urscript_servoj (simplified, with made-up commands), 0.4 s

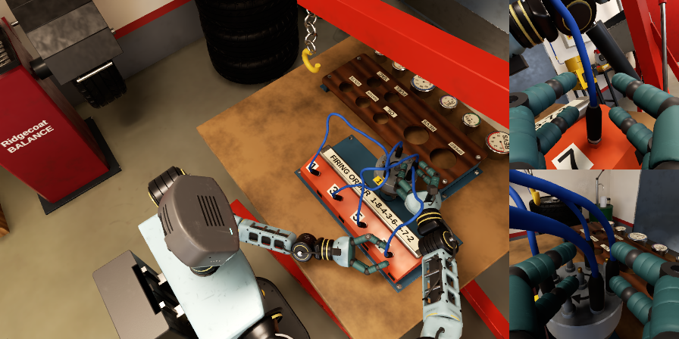R joints 93 43 -111 85 39 22 142, 636 -44 228, 50 86 -9, 86 -50 -1, 30, tips 18 -23 131, 19 23 131, -19 23 131, -19 -23 131. L joints 7 7 -54 97 -128 -11 -157, 449 -158 127, 67 -71 23, -61 -70 -37, 30, tips 18 23 131, 19 -23 131, -19 -23 131, -19 23 131. Torso joints 658. Base. Camera 81 -326 1215, 19 48 -86, 83 -55 -12
right: servoj([1.6199, 0.7470, -1.9398, 1.4906, 0.6789, 0.3917, 2.4723])
right: rq_move(187)
right: set_thumb([0.018, -0.023, 0.131])
right: set_index([0.019, 0.023, 0.131])
right: set_middle([-0.019, 0.023, 0.131])
right: set_ring([-0.019, -0.023, 0.131])
left: servoj([0.1180, 0.1137, -0.9420, 1.6887, -2.2283, -0.1987, -2.7403])
left: rq_move(187)
left: set_thumb([0.018, 0.023, 0.131])
left: set_index([0.019, -0.023, 0.131])
left: set_middle([-0.019, -0.023, 0.131])
left: set_ring([-0.019, 0.023, 0.131])
set_torso([0.658])
set_base([0.000, 0.000, 0.0000])

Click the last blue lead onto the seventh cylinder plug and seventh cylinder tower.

right: servoj([1.6486, 0.8137, -1.9614, 1.5508, 0.6627, 0.4002, 2.4835])
right: rq_move(186)
right: set_thumb([0.018, -0.024, 0.131])
right: set_middle([-0.019, 0.024, 0.131])
right: set_ring([-0.019, -0.024, 0.131])
left: servoj([0.0672, 0.1654, -0.9397, 1.7594, -2.2320, -0.2014, -2.7480])
left: rq_move(185)
left: set_index([0.019, -0.024, 0.131])
left: set_ring([-0.019, 0.024, 0.131])
